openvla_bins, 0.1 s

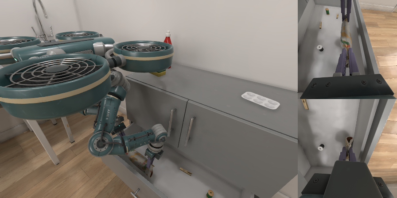R 4 327 674, -16 82 54, -62 34 -71, 8. L -119 271 757, 50 86 -12, -61 24 -76, 7. Camera 1114, 1 -84 -54

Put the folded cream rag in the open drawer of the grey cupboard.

128 134 132 128 128 128 14 128 134 132 128 128 128 13
